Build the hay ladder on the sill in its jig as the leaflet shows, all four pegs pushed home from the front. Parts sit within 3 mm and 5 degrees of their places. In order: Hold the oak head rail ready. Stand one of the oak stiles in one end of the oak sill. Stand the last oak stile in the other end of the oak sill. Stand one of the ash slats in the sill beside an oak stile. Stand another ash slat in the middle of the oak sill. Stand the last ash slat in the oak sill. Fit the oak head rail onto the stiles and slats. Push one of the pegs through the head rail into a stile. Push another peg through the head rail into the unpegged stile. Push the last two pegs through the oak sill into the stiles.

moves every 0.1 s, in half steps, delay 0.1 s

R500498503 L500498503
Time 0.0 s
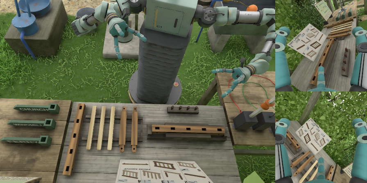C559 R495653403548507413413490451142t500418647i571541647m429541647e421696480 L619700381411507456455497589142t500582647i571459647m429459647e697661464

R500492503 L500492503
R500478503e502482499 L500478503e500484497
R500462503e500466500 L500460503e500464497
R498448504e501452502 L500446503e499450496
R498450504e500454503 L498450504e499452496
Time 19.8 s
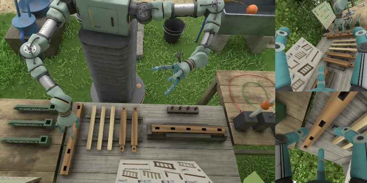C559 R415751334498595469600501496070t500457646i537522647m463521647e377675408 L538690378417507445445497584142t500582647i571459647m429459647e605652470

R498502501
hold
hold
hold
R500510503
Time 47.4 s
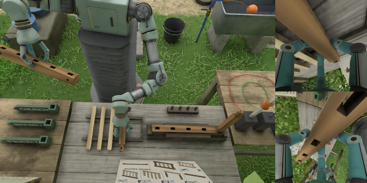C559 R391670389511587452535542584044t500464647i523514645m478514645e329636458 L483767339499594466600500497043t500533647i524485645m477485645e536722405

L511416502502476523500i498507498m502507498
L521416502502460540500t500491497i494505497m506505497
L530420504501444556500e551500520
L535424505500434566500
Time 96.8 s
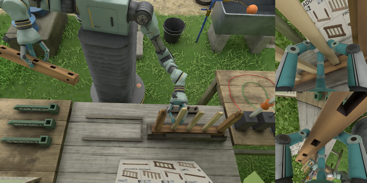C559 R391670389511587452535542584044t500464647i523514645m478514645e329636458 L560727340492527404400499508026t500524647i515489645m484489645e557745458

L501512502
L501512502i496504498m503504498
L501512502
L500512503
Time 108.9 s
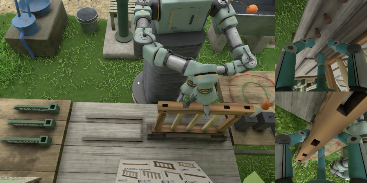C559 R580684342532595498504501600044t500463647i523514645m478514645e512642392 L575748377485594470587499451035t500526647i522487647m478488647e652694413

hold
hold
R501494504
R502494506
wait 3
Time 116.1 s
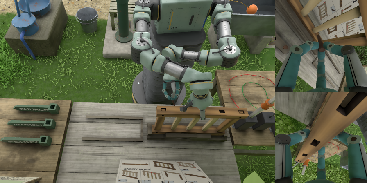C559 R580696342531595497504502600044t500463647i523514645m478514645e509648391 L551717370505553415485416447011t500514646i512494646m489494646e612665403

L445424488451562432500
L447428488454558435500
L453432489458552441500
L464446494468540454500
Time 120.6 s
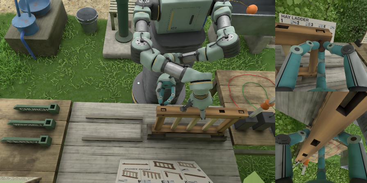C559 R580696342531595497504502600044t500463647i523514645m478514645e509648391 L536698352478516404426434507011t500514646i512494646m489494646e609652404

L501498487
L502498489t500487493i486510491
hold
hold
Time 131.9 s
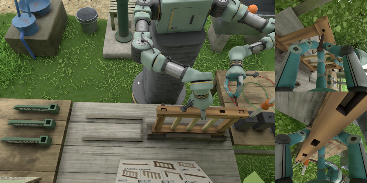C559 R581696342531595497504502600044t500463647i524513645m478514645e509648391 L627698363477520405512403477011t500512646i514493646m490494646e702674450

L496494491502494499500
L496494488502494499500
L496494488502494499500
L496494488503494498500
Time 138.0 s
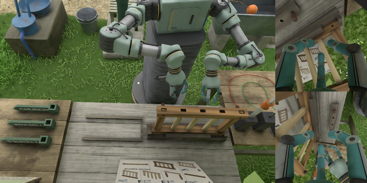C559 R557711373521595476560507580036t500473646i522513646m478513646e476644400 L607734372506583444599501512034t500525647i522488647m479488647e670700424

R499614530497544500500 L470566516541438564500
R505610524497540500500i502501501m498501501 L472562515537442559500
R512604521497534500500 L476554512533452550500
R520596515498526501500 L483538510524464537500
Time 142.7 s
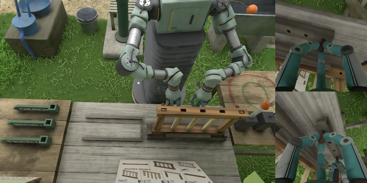C559 R563760378511594468584509554011t500488646i513507646m488507646e492676392 L600761377485594469576531557011t500513646i511494646m488493646e667717433

hold
hold
R500488500 L500486503
R500474500 L500474503
R498452501499502498500 L501452502499502498500
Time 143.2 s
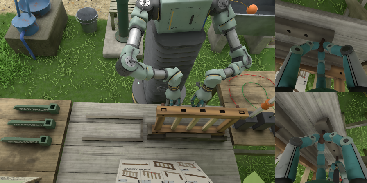C559 R563760377511594468584509554011t500488646i513507646m488507646e492676392 L600760377485594469576531557011t500513646i511494646m488493646e667717433

R496436501499506496500 L503436500499504496500
R492432499498516484500 L506430498494514485500
R485440496499528471500 L512438496488526472500
R478460496499544454500 L519456492478542455500
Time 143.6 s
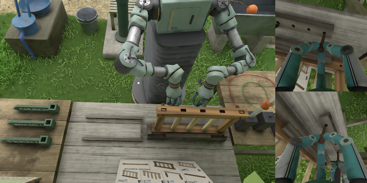C559 R562752377512594467585507552011t500488646i513507646m488507646e490670392 L601752376486594469578530555011t500513646i511494646m488493646e668711430

R471472494500558438500 L525468490471556442500
R467484494501568428500 L529478489467564433500e491488487
R465486493500574424500 L532482490467568430500
R467488494499576422500 L534484488466568428500
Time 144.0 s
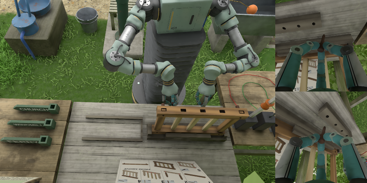C559 R558746375532586460594474520011t500488646i513507646m488507646e469679402 L606745374505589454597506522011t500513646i511494646m488493646e667706426

R468488493499576422500 L535488487466568428500
R469490495500574424500 L536496489467566430500
R471492494500572424500 L536506489467564430500
R471498494499570427500 L536518489469564432500
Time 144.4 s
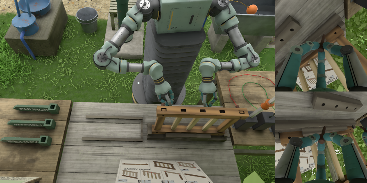C559 R553744373545568443574436482011t500488646i513507646m488507646e457694416 L612744371517573434594467487011t500513646i511494646m488493646e670706428

R473504492498568428500 L538528488467564430500
R471512491498568428500e493596576 L538536488466566428500e544472520
R473520492499568427500e506598577 L538544488465566427500e542464514
R473530492500568424500e520604579 L540546487467568426500
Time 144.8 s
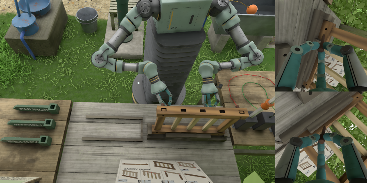C559 R549744372544552427537415462011t500488646i513507646m488507646e454706426 L617747368516555418569435469011t500513646i511494646m488493646e676704431

R474536491499570422500e535612583 L540550487468566427500
R474540491499572420500e550616585 L538546485469564432500
R475540493499574420500e566614586 L535542487470558438500e519478506
R475540493499572420500e579608584 L527532490478546452500e516492513
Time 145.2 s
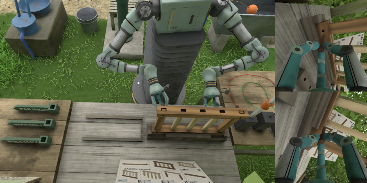C559 R544750369528533410475412459011t500488646i513507646m488507646e461729443 L624756365498533406517407467011t500513646i511494646m488493646e682697432

R477540492498572421500e588598580 L518522494486530466500e514506517
R476538490498568425500e595586575 L509510499492516481500i485509490m516508491e509508513
R479534491499560432500i485490491m516492491e602580577
R481526494500546448500e592564574
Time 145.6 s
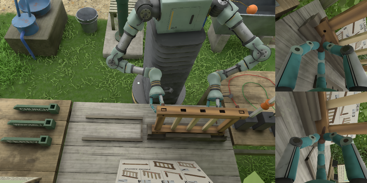C559 R540756367506526404431431477011t500488646i513507646m488507646e472741453 L627760364488526404494404474011t500513646i511494646m488493646e684697435

R488518496500532466500e576548562
R492508499500518483500e548526537
hold
hold
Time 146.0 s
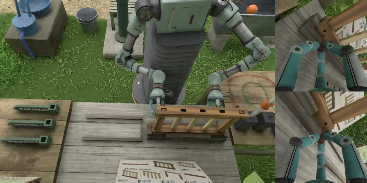C559 R537760366491527404413450494011t500488646i513507646m489507646e485749464 L627760364487526404492403475011t500513646i511494646m488493646e684698435

hold
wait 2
R500496500 L499496498
R501496494499500498500 L501496494
R501496492 L502496489
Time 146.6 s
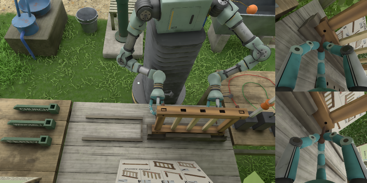C559 R537760366490527404413451495011t500488646i513507646m489507646e486750464 L627760363487526404493403475011t500513646i511494646m488493646e684698435

R502496489497500500500 L501496487
R502496489 L501496487
R504496488 L501494487
R502496489e509502496 L501494487
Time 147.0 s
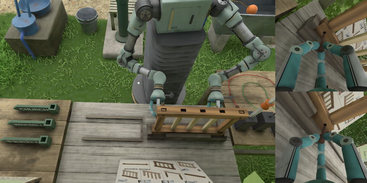C559 R537760363490525404413451496011t500488646i513507646m489507646e487750463 L627760361487526404493403475011t500513646i511494646m488493646e683697434

R499498488e509504499 L498496487
R495500489e507502500 L496500488
R494502487e503502498 L494502487
R494502487e502500496 L494502487
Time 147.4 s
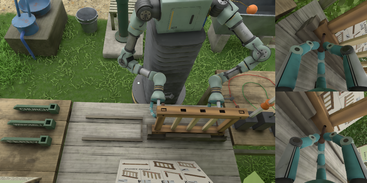C559 R537760361490525404413451496011t500488646i513507646m489507646e488750462 L627760359487526404493403475011t500513646i511494646m488493646e682697433

R496502488e503500493 L495500489
R498500487e503500490 L496498488
R499498488 L499496488
R498496487 L500496486
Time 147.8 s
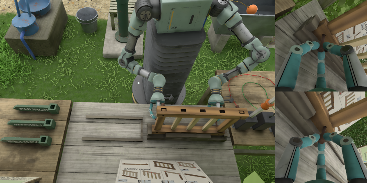C559 R537761359491525404413451496011t500488646i513507646m489507646e488750462 L626760357487526404493403475011t500513646i511494646m488493646e681697432

R498496487 L498496487
R498496487 L498496487
R500498486 L498498487
R498498487 L498498487
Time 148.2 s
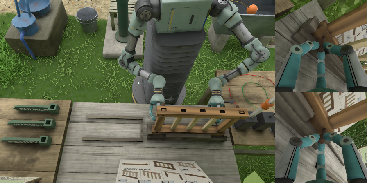C559 R536760356490525404413451496011t500488646i513507646m489507646e489750460 L626760354487526404493403475011t500513646i511494646m488493646e680697431

R500498486 L498498487
R498498487 L498496487t500488493i484508491m515508491
R498498487 L498496487
R498498487 L498496487
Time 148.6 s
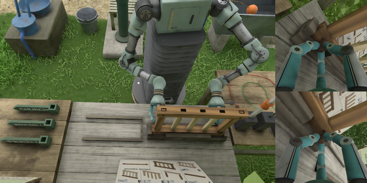C559 R536761354490525404413451496011t500488646i513507646m489507646e490750458 L626760351487526404493403475011t500513646i511493646m488493646e679696430

R498498487 L498498487
R498498487i484491490m514491491 L498498487
R498498487 L498498487
R500498486 L498496487
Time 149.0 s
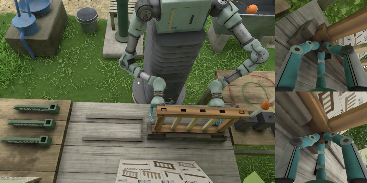C559 R536761352490525404413451496011t500488646i513507646m488507646e490750457 L626760349487526404493403475011t500513646i511493646m488493646e678696429

R500496486 L498496487
R500496486 L498496487
L497496490
R499498496 L498496494
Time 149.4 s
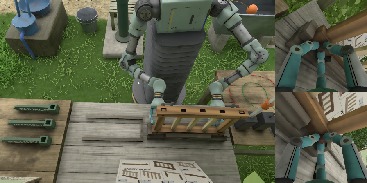C559 R536760349490525404413451496011t500488646i513507646m488506646e491749455 L626760347487526404493403475011t500513646i511493646m488493646e677696428

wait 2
L498498501
hold
Rm515493491
R497498500
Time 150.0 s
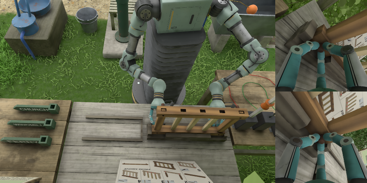C559 R536760349490525404413451496011t500488646i512507646m488506646e491749454 L626760347487526404493403475011t500513645i511493646m488493646e677696428

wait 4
Rt500511495i487491492m514493493 Lt500490495i486508492m514507492
Rt500505498i494496497m506497497 Lt500495498i493504497m507503497
Rt500499500i501500500m499500500 Lt500501500i500499500m499500500
Rt500498500i501501500m499501500 Lt500502500i501499500m499499500
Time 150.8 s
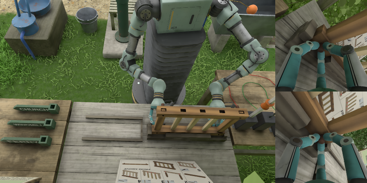C559 R536761349491525404413451496011t500488646i513507646m488507646e491749454 L626760347487526404493403475011t500513646i512493646m488493646e677696428

Rt500497500i502501500m498501500 Lt500503500i502499500m498499500
Rt500497499i504502500m497502499 Lt500504500i503498500m497498500
Rt500490500i510506501m492505500 Lt500511501i509495500m492495500
Rt500490500i512507501 Lt500513501m493496500
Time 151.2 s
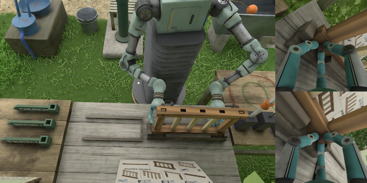C559 R536761349491525404413451496017t500484646i514508645m485508646e491749454 L626760347487526404493403475018t500515645i515491647m484491646e677696428

Ri513508502 Lt500514502
R499496498497500500500i513508502 Lt500513502
R499496498i512507503 Lt500511503
R498496504i511506503 L499496506t500501501
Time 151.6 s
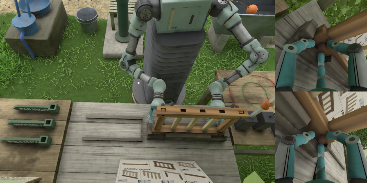C559 R536761349491525404413451496034t500475646i521512644m478512647e491749455 L626760347487525404493403475037t500530646i521487647m478488646e677696428

R500494514500500500500i511506504 L500494514t500495500
R500490534 L502492533
R502488558t500497500i501501501m497502500 L502488555501500502500t500499500i503499500m497498500
R498476573504500499500i495497499e485506545 L505478573506500501500t500501500
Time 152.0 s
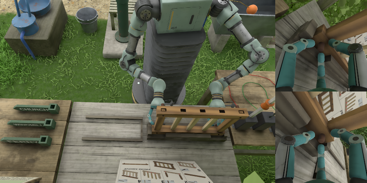C559 R536760352491525404413451496042t500474646i531518648m478513647e490750458 L626760349487526404493403475036t500527647i522487647m478487646e680696430

R494464578510500500500t500496500i495497499m497502500e483504542 L508464577510500500500t500501500i502499500m498499500
R488448573519500499500t500495500i499500499m495503500 L514450571519500499500t500505500i505497500m495497500
R483438566526500499500t500498500i499500500m498501500 L518438563526500499500t500501500i501499500m499499500e555436532
R482432557529500499500t500493500i505503500m494504500 L521432557529500499500t500508500i507496500m493496500e557428535
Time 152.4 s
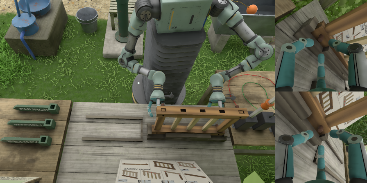C559 R536756363491529405413451493044t500470646i527516647m474515647e488750464 L627756360487530406493405470042t500529647i525486647m475486647e685693434

R481434553530500501500t500498500i502501500m498501500 L520432552529500499500t500501500i501499500m499499500
R484444543524500500500t500494500i505503500m495503500 L516444543524500500500t500507500i506496500m494497500
R488458531519500499500 L509456530519500499500
R493474517 L506474518512500499500
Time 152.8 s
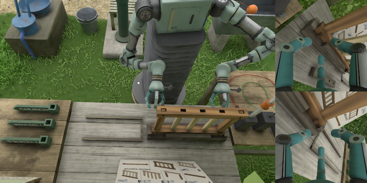C559 R533746372491545411413454485053t500465646i530518647m470517647e492752466 L631746369488545412492411455052t500534647i529483647m471483647e694681439

R496488508506500501500
Ri501500500
hold
hold
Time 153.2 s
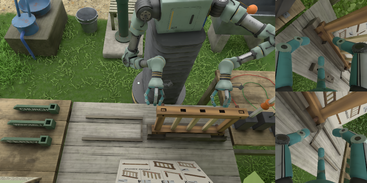C559 R532743374491549413413454483060t500462646i532519647m468519647e495753466 L632743371488550414492413451060t500538647i533481647m467481647e696677440

hold
hold
R497498502
L497496500
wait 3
R498498501
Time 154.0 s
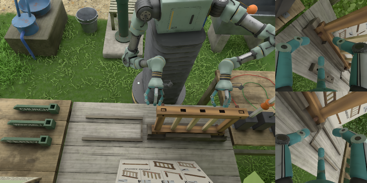C559 R532743374491549413413454483060t500462646i533519647m467519647e495753466 L631743371488550414492413451060t500538647i533481647m467481647e696677440

hold
hold
hold
hold
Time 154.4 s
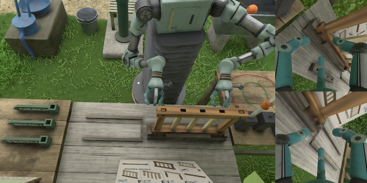C559 R532743374491549413413454483060t500462646i533519647m467519647e495753466 L631743371488550414492413451060t500538647i533481647m467481647e695677440

hold
hold
hold
hold
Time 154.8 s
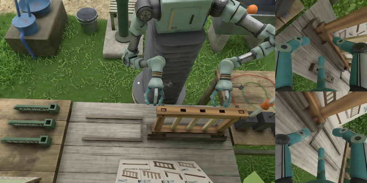C559 R532743374491549413413454483060t500462646i533519647m467519647e495753466 L631743371488550414492413451060t500538647i533481647m467481647e695677440

done
